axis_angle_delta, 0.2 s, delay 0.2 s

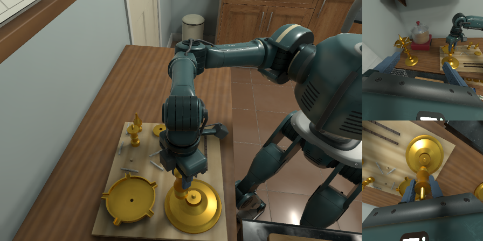R 538 -118 165, -1 -1 -100, 10 100 -1, 33. L 386 219 419, 82 -44 -37, -56 -74 -37, 110. Base. Camera 740 126 667, -45 -55 -70, -78 62 1

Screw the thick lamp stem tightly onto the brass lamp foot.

right position: -0.3 1.9 -0.3; rotation: 0.03 -0.06 1.00 5.8; gripper: 0.1
left position: 0.0 0.0 0.0
base: 0.0 0.0 0.0
